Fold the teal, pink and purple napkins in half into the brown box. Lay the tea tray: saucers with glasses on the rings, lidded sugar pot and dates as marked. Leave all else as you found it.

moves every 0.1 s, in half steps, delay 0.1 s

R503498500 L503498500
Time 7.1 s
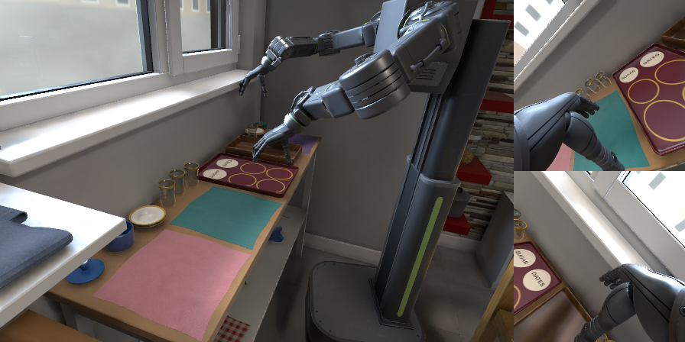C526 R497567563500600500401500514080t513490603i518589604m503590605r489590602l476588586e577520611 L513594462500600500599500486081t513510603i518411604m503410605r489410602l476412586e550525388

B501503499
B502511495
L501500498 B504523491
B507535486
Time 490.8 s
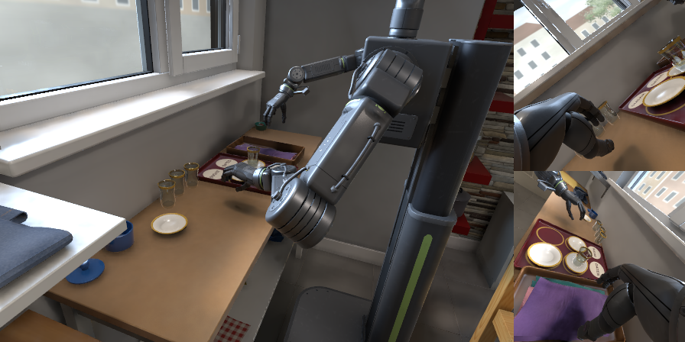C526 R521594560500600500418500443070t513498605i520580606m506581605r492534555l482533550e610530576 L482616457450579536565561455031t513483605i517439605m504438605r490438602l477437592e519573357

L430504392500486500500
L430504392500486500500
L430504392500486500500e507444455
L430504392499486502500e506446459
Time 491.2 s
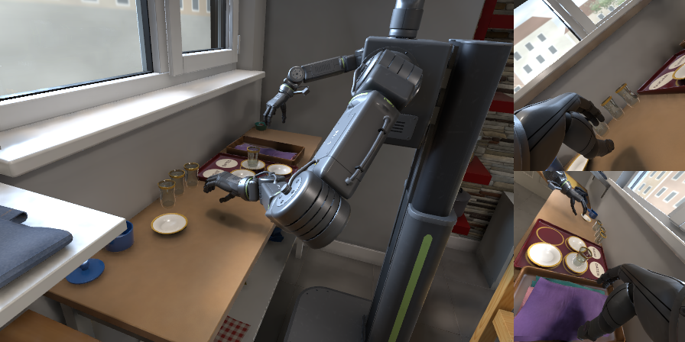C526 R521594560500600500418500443070t513498605i520580606m506581605r492534555l482533550e610530576 L470617439448579532568561460031t513483605i517439605m504438605r490438602l477437592e521565348

L435506398499486502500e506454466
L440508408500488500500e505464474
L451510424
L461514439500494500500
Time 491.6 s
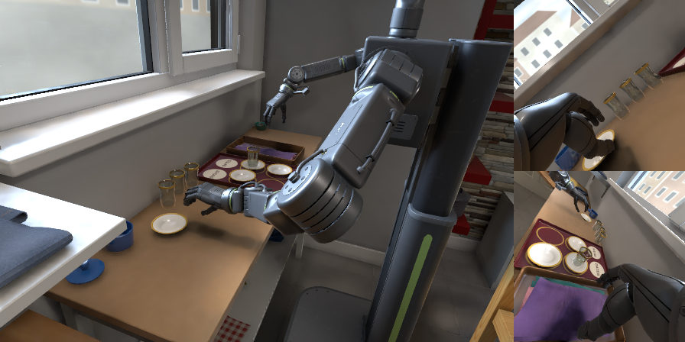C526 R521594560500600500418500443070t513498605i520580606m506581605r492534555l482533550e610530576 L460618424446579528571561465031t513483605i517439605m504438605r490438602l477437592e522558343

L473516456
L482516468
L489514479
L493510487
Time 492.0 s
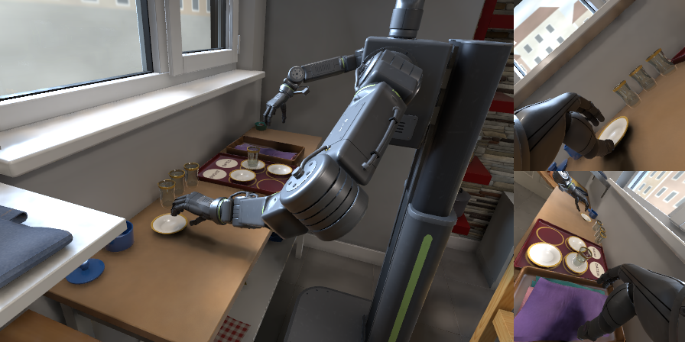C526 R521594560500600500418500443070t513498605i520580606m506581605r492534555l482533550e610530576 L456620419445579528571561465031t513483605i517439605m504438605r490438602l477437592e523557343

hold
hold
hold
hold
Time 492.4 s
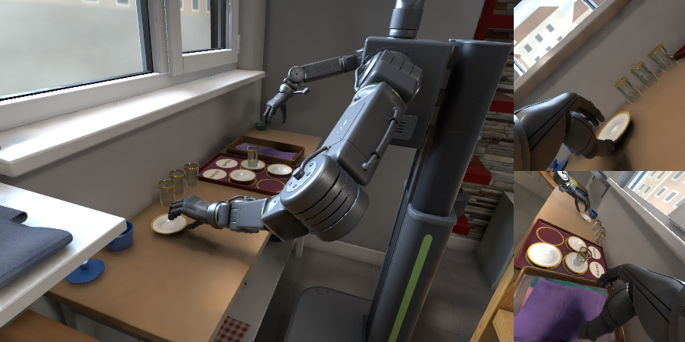C526 R521594560500600500418500443070t513498605i520580606m506581605r492534555l482533550e610530576 L455621418445579527571561465031t513483605i517439605m504438605r490438602l477437592e523557343

L501500498
L501504498
L501508498
L500512500
L500512500499500502500
L499514502
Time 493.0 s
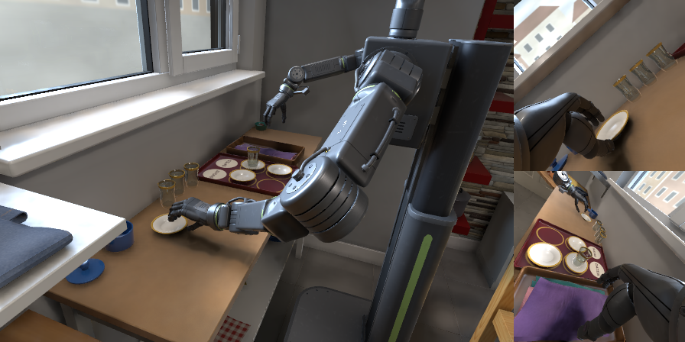C526 R521594560500600500418500443070t513498605i520580606m506581605r492534555l482533550e610530576 L455623418445579527571561465031t513483605i517439605m504438605r490438602l477437592e523558343

L500514500
L500514500
L500512500
L500510500
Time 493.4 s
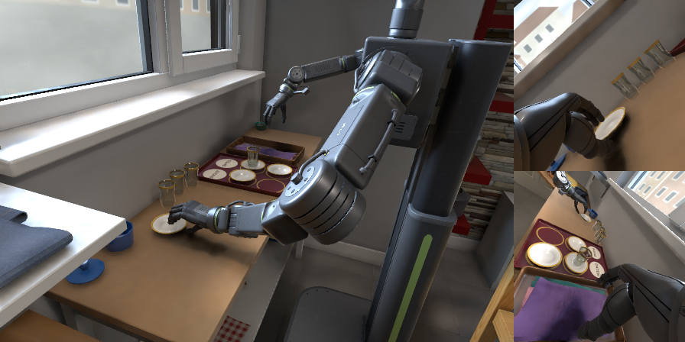C526 R521594560500600500418500443070t513498605i520580606m506581605r492534555l482533550e610530576 L455625418445579527571562465031t513483605i517439605m504438605r490438602l477437592e523560344

hold
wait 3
L500500500t500499500i500501500m500501500r500501500l500501500
L497502500t500497500i500503500m500503500r500503500l500502500
L496502502t500495500i500502500m500501500l500503500
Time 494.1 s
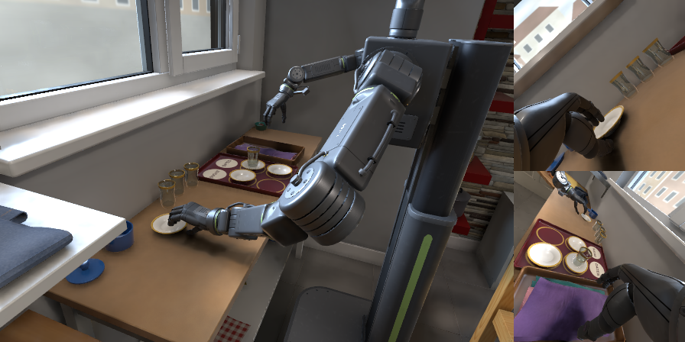C526 R521594560500600500418500443070t513498605i520580606m506581605r492534555l482533550e610530576 L454626418445579527571561465029t513481605i517440605m504439605r490440602l477438592e523561345

L495504504t500489498i500505499m500502499r500505500l500505500
L495504504t501483495i500509498m500504499
L496504502t501484495i500509498m500505499r500505500l500505500
L497504500t500503502i500502501m500503501
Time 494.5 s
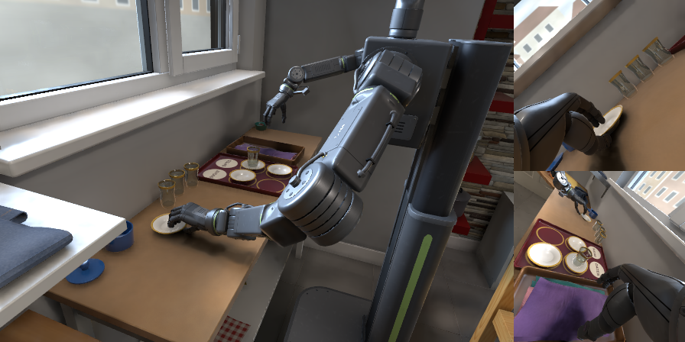C526 R521594560500600500418500443070t513498605i520580606m506581605r492534555l482533550e610530576 L454627419445579527571561465011t513468602i517448604m504443604r490444602l477442592e522562346

L501504498m500503501r500505500l500505500
Lt499511503i500496501m500503501r500503500
L504504498m500505500
Lt500492498i500506499m500502499
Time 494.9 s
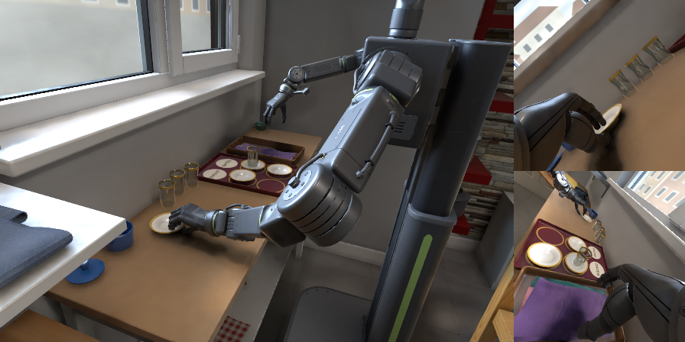C526 R521594560500600500418500443070t513498605i520580606m506581605r492534555l482533550e610530576 L453627419445579527571562465014t513473604i517446605m504447605r490449602l477448592e522562346

Lt501485495i500510497m500502498r500502500l500501500
Lt502479492i500513496m500503498
L501500498t502483493i500510497r500503500l500503500
Lr500504498
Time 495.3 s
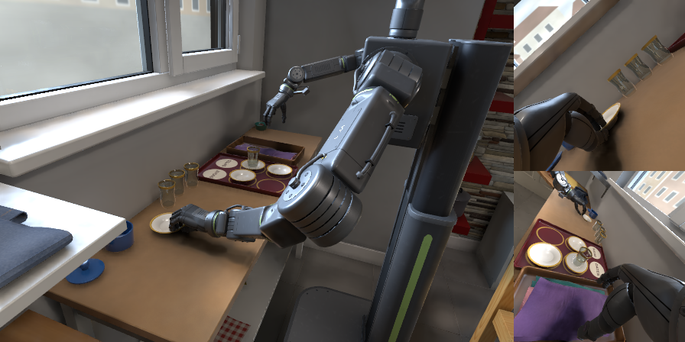C526 R521594560500600500418500443070t513498605i520580606m506581605r492534555l482533550e610530576 L454628419445579527571562465002t513465602i518452604m504450604r490449603l477449592e522562346

Li499510496m500503499r500505498l500503500
Lt502483492i499511495m500503499
Lr500504499l500502500
Li499510496
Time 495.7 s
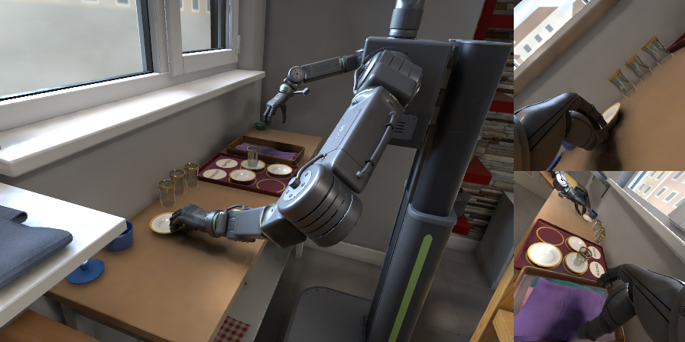C526 R521594560500600500418500443070t513498605i520580606m506581605r492534555l482533550e610530576 L454628419444579527570562465001t513465603i518453604m504451603r489450602l476452592e522562346

hold
hold
hold
hold
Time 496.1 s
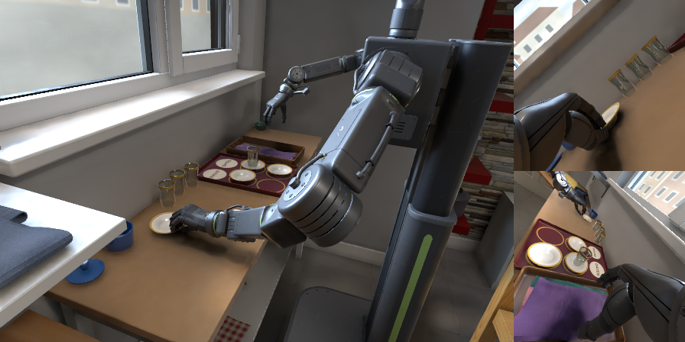C526 R521594560500600500418500443070t513498605i520580606m506581605r492534555l482533550e610530576 L454628419444579527570562465001t513465603i516452604m504451604r489450602l476453592e522562346

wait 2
L501498498502500501500t503474486i500516493m500506498r501506498
L501496498t503472483i500518492
L502492497505500504500t503472483m500507497
L502490497504500505500t504472483i501519491m500508497l500501500
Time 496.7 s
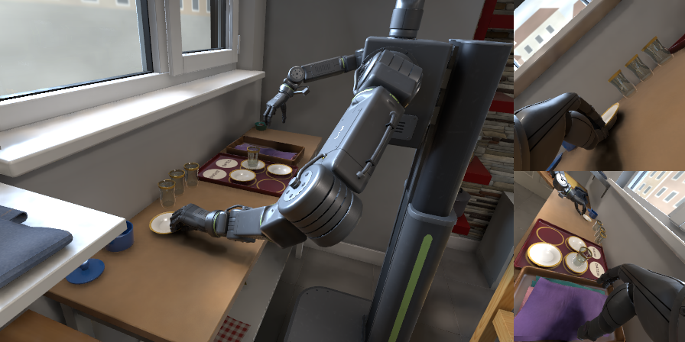C526 R521594560500600500418500443070t513498605i520580606m506581605r492534555l482533550e610530576 L454627419443578528570563466000t513464602i517452605m503452604r490452602l476453592e523562346

L504488498505500506500
L503486500504498508500t503471483
L503486500505498509500
L501484498505500509500
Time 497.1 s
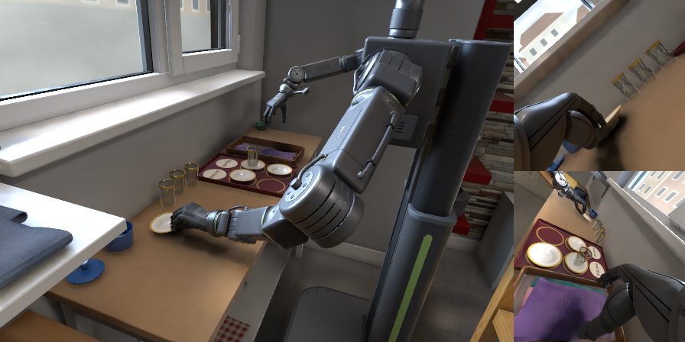C526 R521594560500600500418500443070t513498605i520580606m506581605r492534555l482533550e610530576 L454625419440574529567567468000t514463602i518452605m503452604r490453602l476454592e523562345

L501486498505500509500
L501484498505500509500t502473483i499521490m501507496
L503486500504500511500
L503486500506500512500
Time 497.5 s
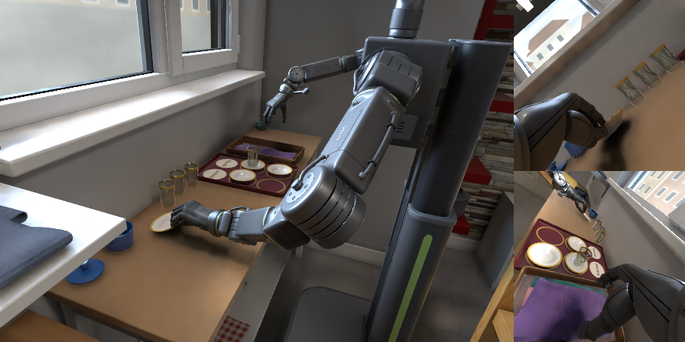C526 R521594560500600500418500443070t513498605i520580606m506581605r492534555l482533550e610530576 L454623419437571531564571469000t513462602i517452605m503452604r490454601l476454592e524563345

L503486500506500512500t502475485i499522489m501508496
L501486498507500511500
L501486498507500511500
L501486498506500512500
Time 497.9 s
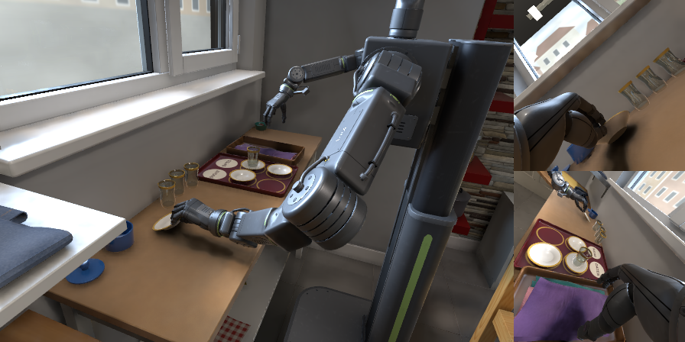C526 R521594560500600500418500443070t513498605i520580606m506581605r492534555l482533550e610530576 L454621419433566533559575472000t513461602i518452605m505451605r490454601l476454592e524563345

L501488498t502476486m499510495
L500488500504500508500
hold
Lt502478486i498522488m501511493
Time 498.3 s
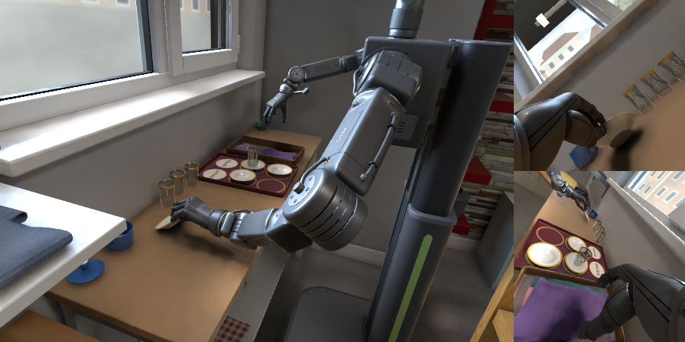C526 R521594560500600500418500443070t513498605i520580606m506581605r492534555l482533550e610530576 L453619419430562535556578473000t513460601i519452605m502451605r490456601l476454592e524564345

hold
hold
Lt502479488r500501500
hold
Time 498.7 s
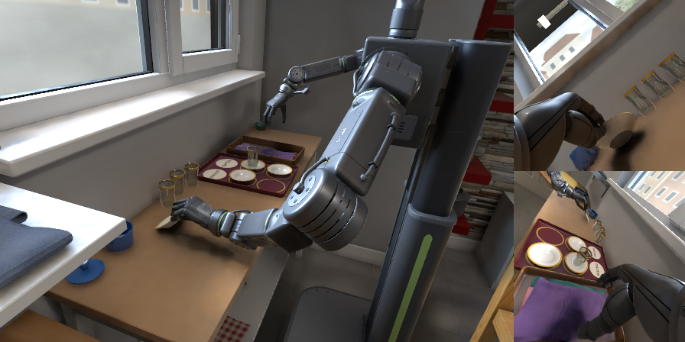C526 R521594560500600500418500443070t513498605i520580606m506581605r492534555l482533550e610530576 L453619419429562535556579473000t513460601i517452605m503451604r490456600l476454592e524564345

Lt502482490i500519491m501509495
L503500500498500499500t501489495i500515493m501508496
L503502500498500496500t500493498i501513495m501506497r500499501
L504504498496500492500t500496499i501511496
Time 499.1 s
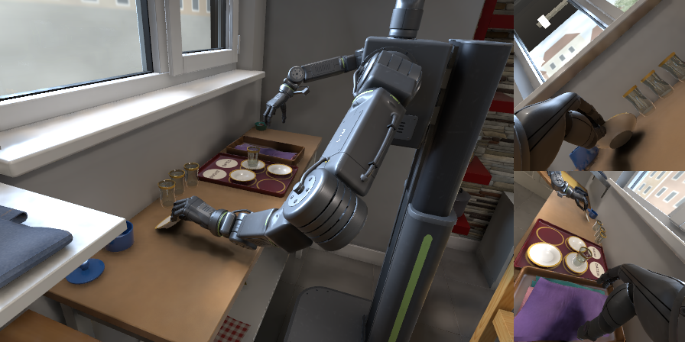C526 R521594560500600500418500443070t513498605i520580606m506581605r492534555l482533550e610530576 L453619419430563534557578473000t512462602i519453605m503451605r490456601l476454592e524564345

L504506498493500489500t499497499i499509496
L504508498493500487500t500496499m500505498
L504508498493500487500t500496498i499506497m500503498
L503508500493500487500t501496498i499504498
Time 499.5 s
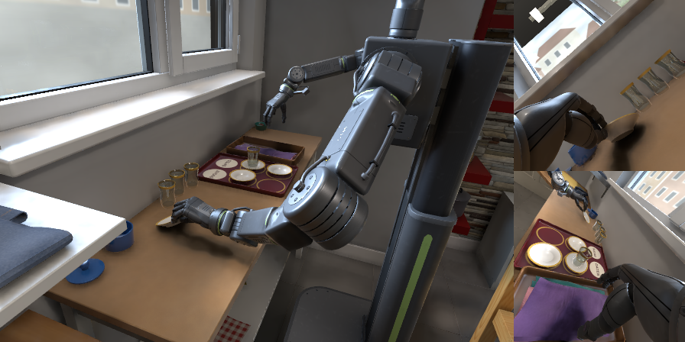C526 R521594560500600500418500443070t513498605i520580606m506581605r492534555l482533550e610530576 L454621419434568532561574470000t511465603i518455604m503452604r490456601l476454592e524562345

L503508500493502487500
L503508500494502488500t502495499i500504499m500502500
L501506498495500491500
Li500503499m500501500
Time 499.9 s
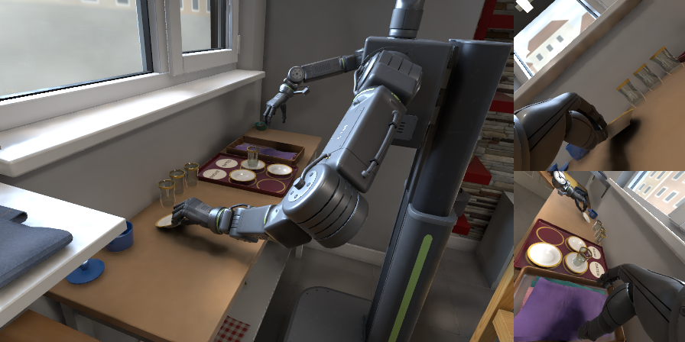C526 R521594560500600500418500443070t513498605i520580606m506581605r492534555l482533550e610530576 L454622418439573530566568468000t512466604i518455604m503453604r490456601l476454592e524561344

L501502498498500496500i500504498m500502499l501501500
L501500498
Li500504499r500499500
hold
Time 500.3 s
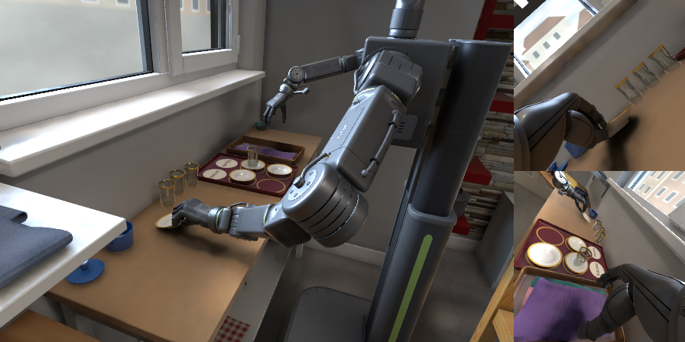C526 R521594560500600500418500443070t513498605i520580606m506581605r492534555l482533550e610530576 L454622418440574529567567467000t512466604i518454604m503453604r490456601l477455592e524561344

Li499504499
hold
L501502498
L501504498498502499500
L502506497498506499500
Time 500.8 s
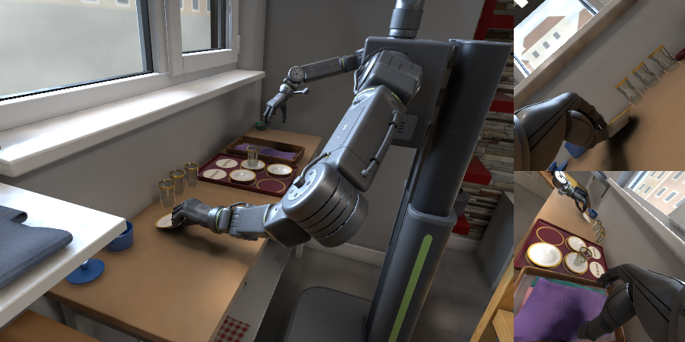C526 R521594560500600500418500443070t513498605i520580606m506581605r492534555l482533550e610530576 L454623418440574530567567467000t512466604i517454605m503453604r490455601l477455592e524561344

L502510497498508496500
L502510497498510496500
L502512497496510495500e496492499
L504512498496510495500e496492499
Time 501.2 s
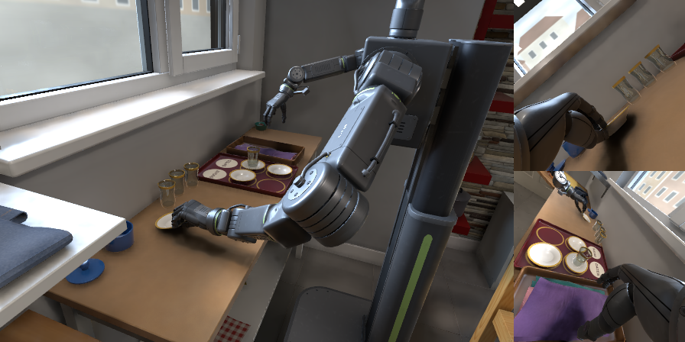C526 R521594560500600500418500443070t513498605i520580606m506581605r492534555l482533550e610530576 L455624418443576531566565464000t512466604i517454605m503453603r490455601l477455592e524560344

L504512498496510495500e494492501
L502512497498510496500
L502512497498510496500
L502510497498508496500t501492497m501501500
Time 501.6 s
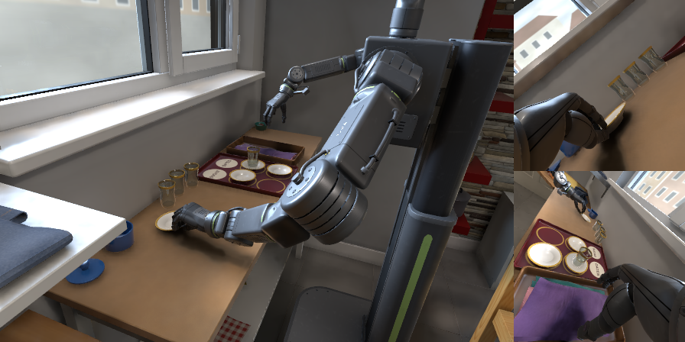C526 R521594560500600500418500443070t513498605i520580606m506581605r492534555l482533550e610530576 L455626418446578533566563459001t512467604i517454605m503453603r490455601l477455592e523559344

L502508497498508496500
hold
hold
L503502500
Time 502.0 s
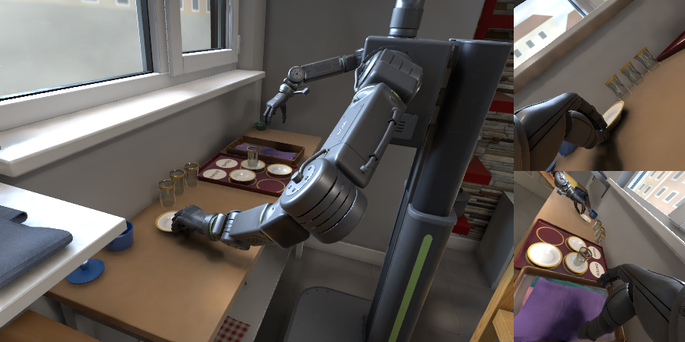C526 R521594560500600500418500443070t513498605i520580606m506581605r492534555l482533550e610530576 L455627418449579534565562456001t513467604i517454605m504452604r490455601l477455592e523559344

hold
hold
hold
L500500500
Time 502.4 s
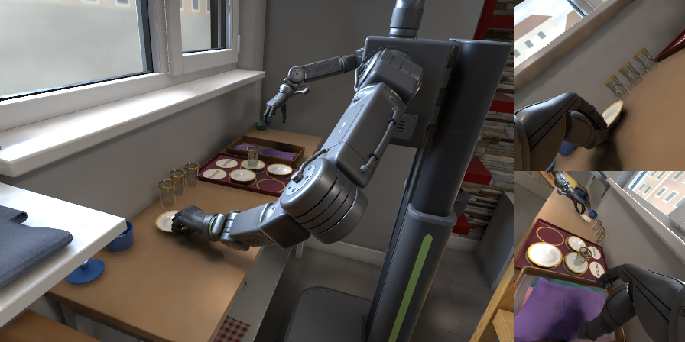C526 R521594560500600500418500443070t513498605i520580606m506581605r492534555l482533550e610530576 L455628418449579534565561456002t513467604i517454605m504452604r490455601l477455592e523559344

L500498500500502500500t501494498i500503499m500501500
L499498502500504500500t500498500i500501500
L498496503500508500500t500501500i500499500m500499500
L496496505500508500500t500501500i500499500r500498500l500498500
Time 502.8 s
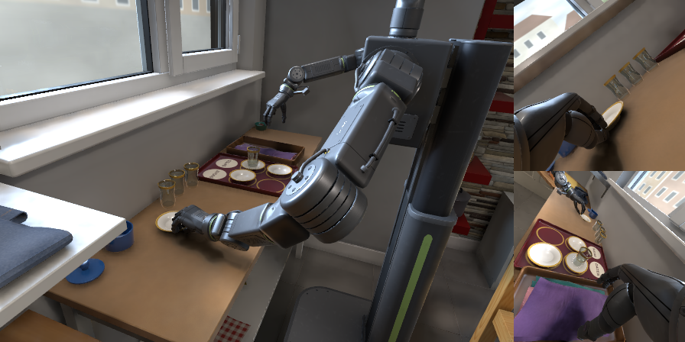C526 R521594560500600500418500443070t513498605i520580606m506581605r492534555l482533550e610530576 L455627418449579535565561455003t512468604i517453605m504452604r490455601l477455592e523559344

L496496505502510501500t500499500i500501500m500500499r500499500l500499500
L496496505502512501500t500500499i500500499m500499500r500499500
L495496504502516501500t500502500i500498500m500497501r500498500l500498500
L495496504500522500500t500510500i500490500m500491501r500491500l500491500
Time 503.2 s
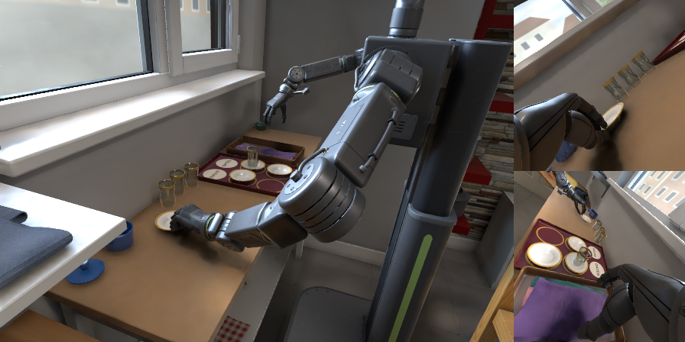C526 R521594560500600500418500443070t513498605i520580606m506581605r492534555l482533550e610530576 L455627419451579538562562452004t512469604i517453605m504451604r490454601l477454592e522559344

L495496504500526500500t500506500i500495501m500496501r500494501l500495500
L494496501500526500500t500508500i500493500m500493500r500491501l500492500
L496498502500522500500t500502500i500498500m499498500r500496501l500494500
L496500502t500504500i500496500m499496500r500495500l500493500
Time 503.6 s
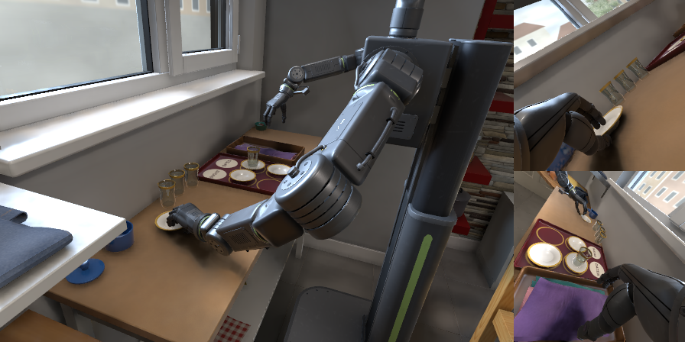C526 R521594560500600500418500443070t513498605i520580606m506581605r492534555l482533550e610530576 L454626420456578544555562444021t512477604i517445605m504443605r490445602l477446592e520557345

Lm500499500l500495500
L500500503500504500500
hold
hold
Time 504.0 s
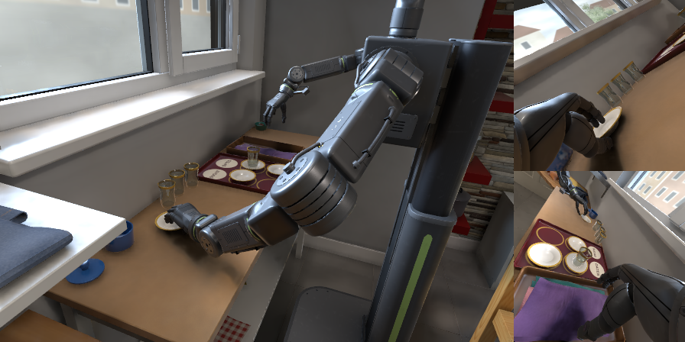C526 R521594560500600500418500443070t513498605i520580606m506581605r492534555l482533550e610530576 L453627420458578546552562442025t512479604i517442605m504441605r490442602l477440592e519557345

hold
L500500500t501501501
Ll500501500
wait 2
L500502500t501500500i500501500m500502501r500501500l500501500
L501504498t500497500i500503500r500503500l500502500
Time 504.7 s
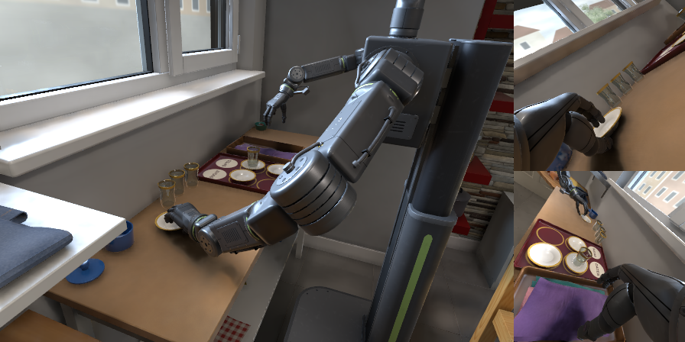C526 R521594560500600500418500443070t513498605i520580606m506581605r492534555l482533550e610530576 L453626420459579546552562441024t513479605i517442605m504442605r490442602l477440592e519557345

Lt500496499i500502500m499500500r500504500l500503500
L504504498t501486496i500507498m500503498r500505500l500505500
L505504496t502476491i500513496m500506497
L506504495t503476490i500513496m500507498r500503500l500504500
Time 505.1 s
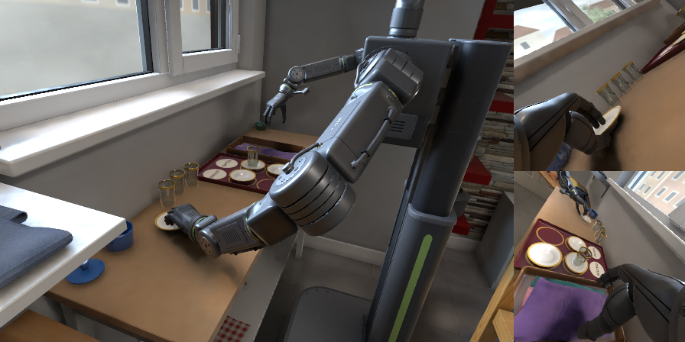C526 R521594560500600500418500443070t513498605i520580606m506581605r492534555l482533550e610530576 L453627420459578546552562442003t514463601i517450604m504447603r490447602l477445592e519557345

L505504494498500499500t503479489i500512495m500506498
Lt503479488i499515493m500505498r500506498
L504502495t503478487i499518492m500506498r500506498
L504502495m500507498r500506498l500502500
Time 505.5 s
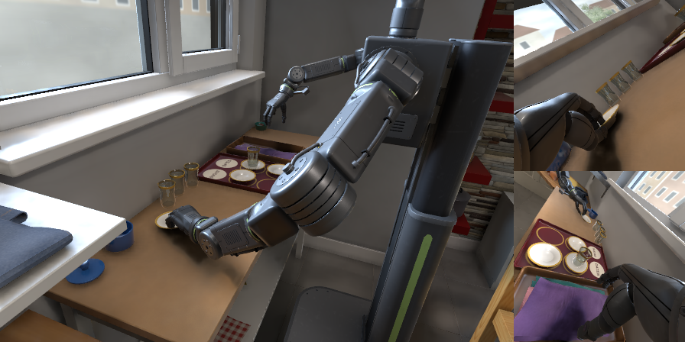C526 R521594560500600500418500443070t513498605i520580606m506581605r492534555l482533550e610530576 L454628419459579546552562441000t514463601i517450604m503449603r490448602l477447592e519557345

Lt503477486l500503500
L504502498t502475485i498518492l500503500
hold
hold
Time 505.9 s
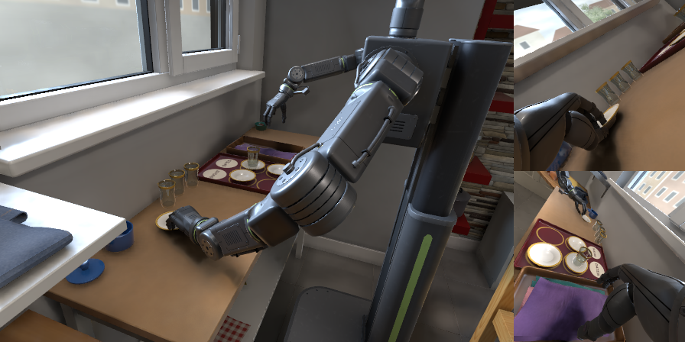C526 R521594560500600500418500443070t513498605i520580606m506581605r492534555l482533550e610530576 L454628419459579546552562441001t515464602i521451604m503450603r490449602l476451592e519557345

hold
hold
Lt502473483i495518492l500501500
hold
hold
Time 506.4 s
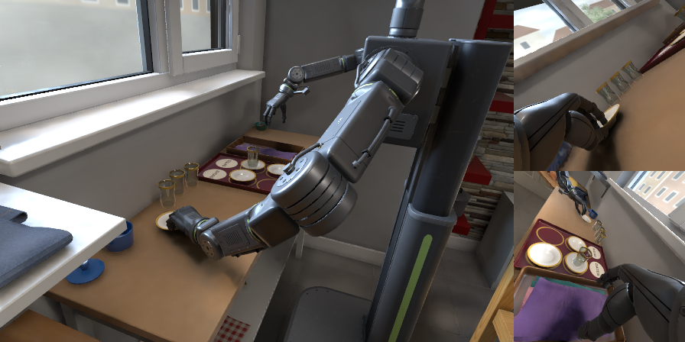C526 R521594560500600500418500443070t513498605i520580606m506581605r492534555l482533550e610530576 L454628419459579546552562441000t513464602i517451604m503450603r490450602l476452592e519557345

hold
L501498498503500500500
L500496497503500502500
L501490498506500505500t505472483i500519492m501507498l500501500e488492503
L501488498508500506500e485488503
